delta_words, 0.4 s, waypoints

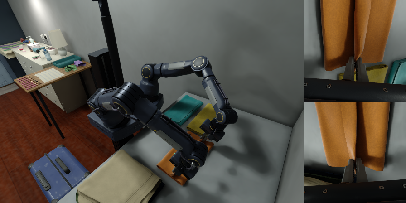R 55 708 431, -30 91 27, 68 40 -62, 4. L 226 709 617, -30 91 27, -68 -41 61, 4. Base. Camera 1600, -4 58 81, 100 8 0

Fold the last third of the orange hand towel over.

R right 0 tipaway 0 open 15 L right 0 tipaway 0 open 10 B501500500
